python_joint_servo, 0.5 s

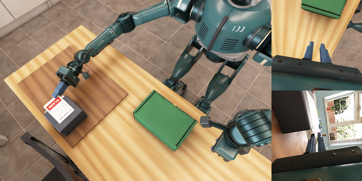R joints 70 41 -58 49 -72 15 -132, 786 -368 86, 96 24 -14, 13 4 99, 8. L joints 123 31 -114 65 -62 97 -59, 551 237 157, 0 -1 -100, -100 -2 0, 20. Torso joints 251. Base. Camera 786 123 741, -32 -33 -89, -66 75 -4
right.servo_j([1.225, 0.709, -1.018, 0.859, -1.255, 0.269, -2.309])
right.gripper.move(0.008)
left.servo_j([2.145, 0.539, -1.982, 1.135, -1.083, 1.691, -1.028])
left.gripper.move(0.020)
torso.move(0.251)
base.move(0.000, 0.000, 0.000)

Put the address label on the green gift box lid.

right.servo_j([1.253, 0.720, -1.090, 0.857, -1.163, 0.246, -2.350])
right.gripper.move(0.000)
left.servo_j([2.143, 0.538, -1.982, 1.134, -1.083, 1.691, -1.029])
